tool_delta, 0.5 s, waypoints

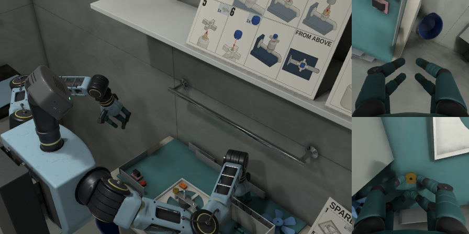R 171 1239 1112, 7 100 5, -54 0 84, 18, tips 19 -16 131, 19 19 131, -19 6 131, -19 -6 130. L -273 1085 1420, 24 94 23, -90 13 43, 20, tips 18 18 131, 19 -18 131, -19 -17 131, -19 18 131. Camera 1264, -3 60 80, 100 5 0

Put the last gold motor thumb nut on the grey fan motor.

R502502484501500493485t500509497i500485494m500488494r500511494 L499499500501500500501t501500500i500500501m500500500r500499500
